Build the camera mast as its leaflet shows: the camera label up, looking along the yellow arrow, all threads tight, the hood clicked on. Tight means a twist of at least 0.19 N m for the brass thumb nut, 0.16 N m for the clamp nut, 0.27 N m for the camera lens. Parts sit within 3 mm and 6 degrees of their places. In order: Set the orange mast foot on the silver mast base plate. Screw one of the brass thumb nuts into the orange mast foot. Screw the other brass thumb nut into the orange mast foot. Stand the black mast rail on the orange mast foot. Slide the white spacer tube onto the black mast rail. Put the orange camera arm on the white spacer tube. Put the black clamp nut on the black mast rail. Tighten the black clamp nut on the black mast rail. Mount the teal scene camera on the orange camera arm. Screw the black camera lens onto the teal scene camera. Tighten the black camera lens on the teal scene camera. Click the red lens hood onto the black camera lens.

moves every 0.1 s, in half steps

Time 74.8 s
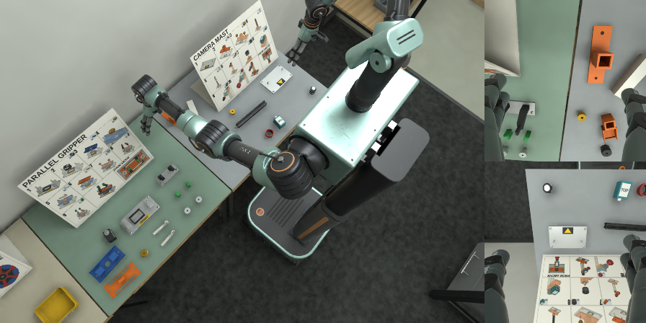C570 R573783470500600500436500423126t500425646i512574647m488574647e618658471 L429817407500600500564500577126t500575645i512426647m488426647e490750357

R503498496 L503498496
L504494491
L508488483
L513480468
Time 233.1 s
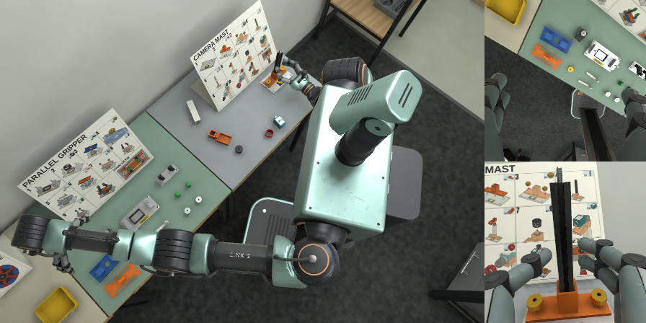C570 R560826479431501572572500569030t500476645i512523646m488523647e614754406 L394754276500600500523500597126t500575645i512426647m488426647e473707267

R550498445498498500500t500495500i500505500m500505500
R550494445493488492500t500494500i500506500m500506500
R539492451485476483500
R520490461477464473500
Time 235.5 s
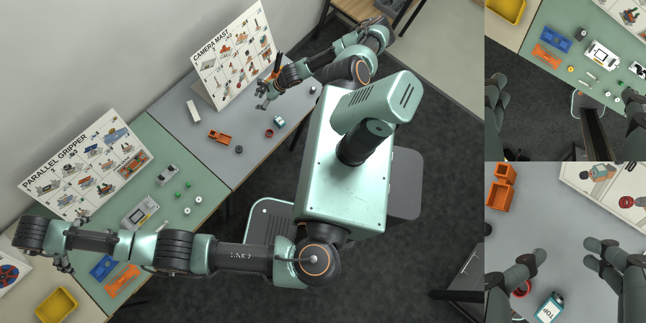C570 R529824436454589505510500600041t500470645i512528646m488529647e618720438 L394754276500600500523500597126t500575645i512426647m488426647e473707267

R413452533515516499500
R413456527509528504500
R410462512501540506500
R405472496492552509500
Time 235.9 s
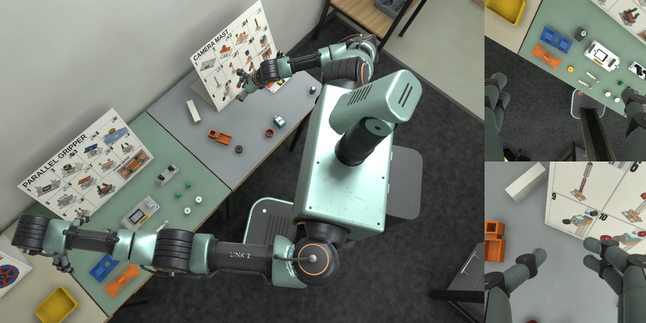C570 R509815441455587519534497594041t500470645i512528646m488529647e612735432 L394754276500600500523500597126t500575645i512426647m488426647e473708267

R400480489484556507500
R397484486479554502500
R392484487477552495500
R394486490475548491500
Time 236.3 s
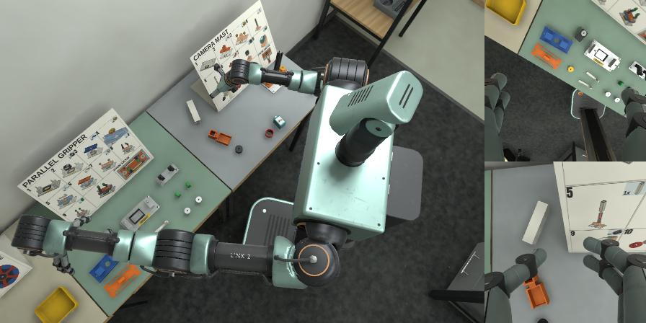C570 R486812439465591521568510572041t500470645i512528646m488529647e589759414 L394754275500600500523500597126t500575645i512426647m488426647e473707267

R399486493477542485500
R405486494476538479500
R419486495475532474500
R431488496475526472500
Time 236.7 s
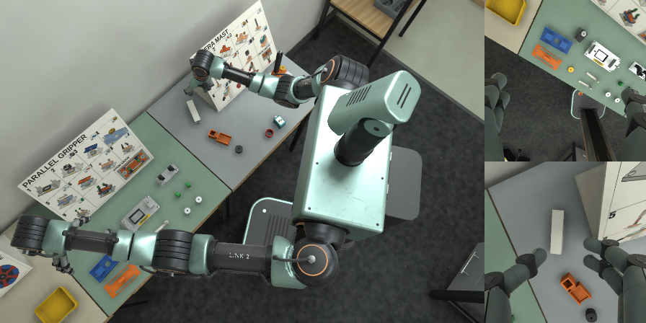C570 R466811437486599509587508549041t500470645i512528646m488529647e554760407 L394754275500600500523500597126t500575645i512426647m488426647e473708267

R445488499481520475500
R461490500486516481500
R480494498490510488500
R494494499
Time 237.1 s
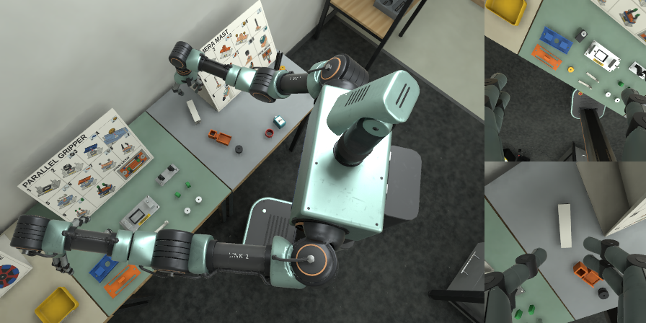C570 R458810436500600500592500540041t500470645i512528646m488529647e534749407 L394754275500600500523500597126t500575645i512426647m488426647e473708267

hold
R504498499500500500500
hold
R502498500
